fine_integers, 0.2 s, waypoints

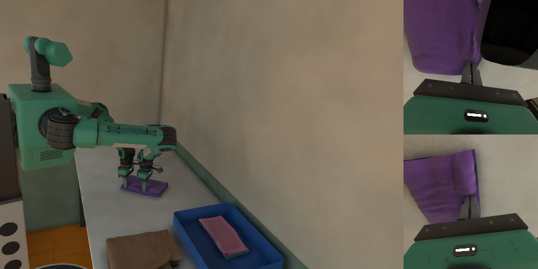R 537 -28 29, -1 0 -100, -75 -66 1, 3. L 464 64 25, -1 0 -100, -76 -65 0, 3. Base. Camera -173 -1333 889, 61 73 -32, 79 -61 11
53705,-2799,2851,28624,-12888,-163,308,46421,6405,2464,-28552,13101,106,310,0,0,0

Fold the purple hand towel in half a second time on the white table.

54159,-3342,2760,28617,-12895,-159,657,46376,6476,2188,-28563,13108,119,656,7,-11,3
